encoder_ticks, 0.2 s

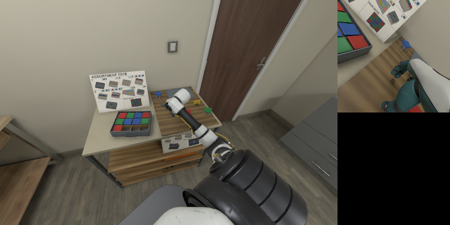R joints 13 38 103 25 -77 21, 498 -438 113, 1 -2 -100, 97 -24 2, 66, tips 15 7 125, 24 88 126, 7 87 125, -10 40 66, -21 39 59. Torso joints 395. Base. Head -40 43. Camera 61 -58 661, 55 -46 -69, -64 -77 1
2197,2478,3223,2338,1167,2282,66,15,7,125,24,88,126,7,87,125,-10,40,66,-21,39,59,395,0,0,2048,1598,2540

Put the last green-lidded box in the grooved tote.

2132,2589,3216,2369,1216,2414,66,15,6,125,24,88,126,7,87,125,-10,40,66,-22,39,59,395,0,0,2048,1598,2540
